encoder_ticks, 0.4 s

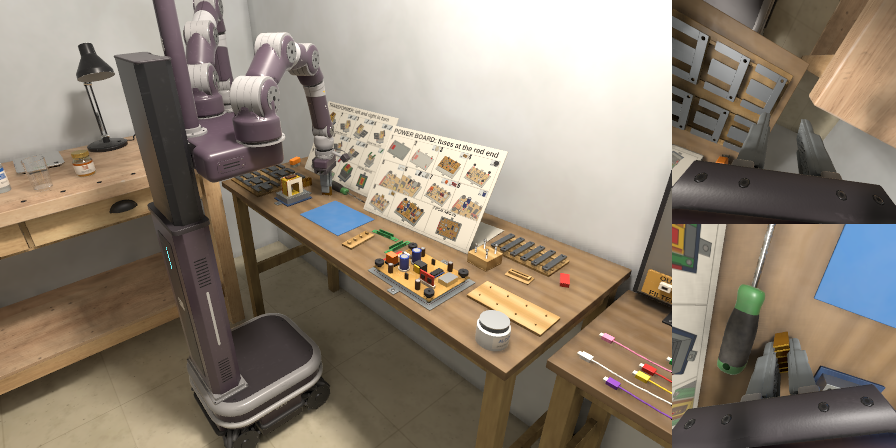R joints -31 54 39 69 1 18 -91, 405 20 28, -1 0 -100, -85 -52 0, 15. L joints 52 40 8 129 -1 4 -33, 241 421 157, -1 -1 -100, -30 95 -1, 34. Torso joints 803. Base. Camera -451 -1230 678, 51 72 -47, 80 -60 -5
1696,2659,2490,2838,2058,2254,1008,15,2641,2502,2137,3511,2036,2097,1668,34,803,0,0,2048

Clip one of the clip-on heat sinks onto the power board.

1709,2529,2497,2932,2048,2286,1013,0,2641,2502,2137,3512,2036,2096,1668,34,803,0,0,2048
